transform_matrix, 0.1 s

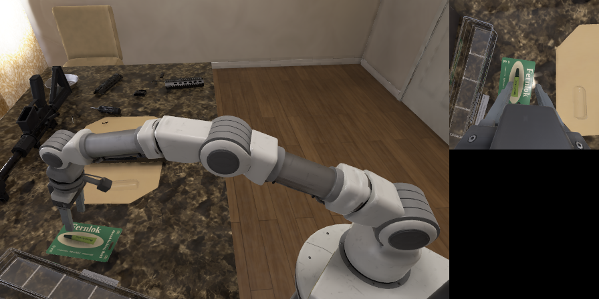R 645 380 981, 19 13 -97, 56 -83 0, 48. Camera 68 470 1594, 49 -58 -65, -76 -64 0
matrix: 0.804 0.564 0.189 0.645 0.548 -0.826 0.132 0.380 0.231 -0.002 -0.973 0.981; gripper: 0.048

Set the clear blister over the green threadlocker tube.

matrix: 0.769 0.613 0.181 0.664 0.596 -0.790 0.143 0.327 0.231 -0.002 -0.973 0.993
